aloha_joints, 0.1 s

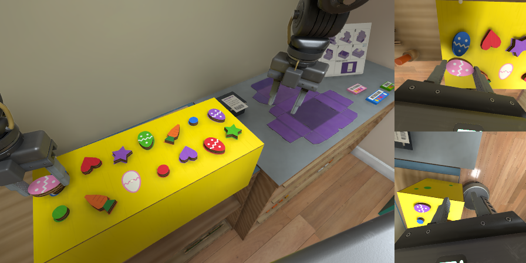R joints 142 48 -130 120 -75 29 28, 437 -364 349, 0 0 -100, -81 -59 0, 50. L joints 129 32 -113 132 -67 24 9, 403 209 313, 0 0 -100, 1 -100 0, 61. Torso joints 755. Base. Head -18 47. Camera 126 -25 671, 65 -21 -73, -31 -95 0
[2.251, 0.552, -1.971, 2.302, -1.172, 0.412, 0.159, 0.55, 2.475, 0.831, -2.272, 2.088, -1.318, 0.504, 0.482, 0.45, 0.755, 0.000, 0.000, 0.000, -0.316, 0.817]

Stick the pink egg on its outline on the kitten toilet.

[2.225, 0.414, -1.915, 2.270, -1.137, 0.414, -0.175, 0.52, 2.476, 0.831, -2.271, 2.088, -1.318, 0.505, 0.482, 0.45, 0.755, 0.000, 0.000, 0.000, -0.316, 0.817]
